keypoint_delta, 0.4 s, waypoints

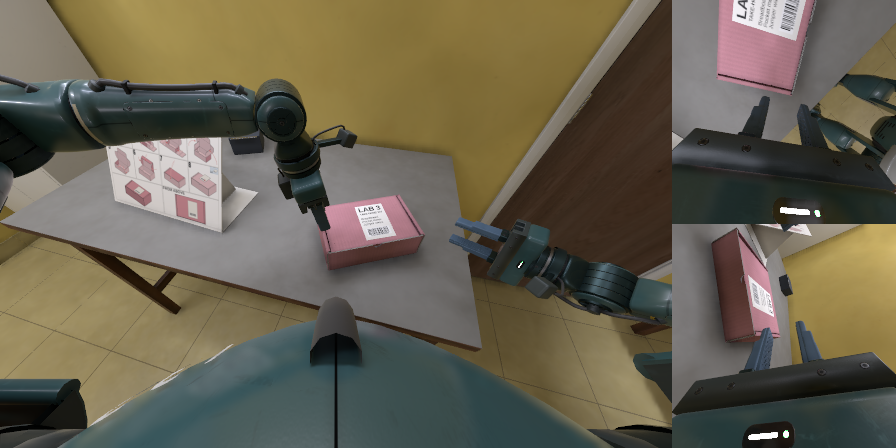R 250 346 291, -76 13 64, -3 -99 16, 33. L -29 321 312, 21 98 5, 23 0 -97, 40. Base. Head 0 48. Camera 1341, 0 74 67, 100 0 0

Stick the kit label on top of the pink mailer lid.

done
